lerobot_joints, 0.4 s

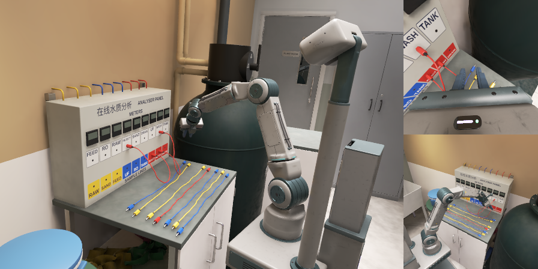R joints 18 22 13 95 -42 34 57, 676 -150 190, 52 -37 -77, -56 -83 1, 25. Torso joints 445. Base. Camera -225 942 605, 57 -77 -28, -79 -61 7
{"j1.pos": 17.5, "j2.pos": 21.8, "j3.pos": 12.6, "j4.pos": 95.4, "j5.pos": -42.4, "j6.pos": 33.7, "j7.pos": 56.6, "grip.pos": 23, "t1.pos": 445.3, "forward.pos": 0.0, "left.pos": 0.0, "turn_left.pos": 0.0}

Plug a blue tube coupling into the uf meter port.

{"j1.pos": 8.3, "j2.pos": 26.6, "j3.pos": 3.7, "j4.pos": 94.4, "j5.pos": -49.5, "j6.pos": 40.7, "j7.pos": 79.4, "grip.pos": 23, "t1.pos": 445.3, "forward.pos": -0.1, "left.pos": 0.0, "turn_left.pos": 0.0}
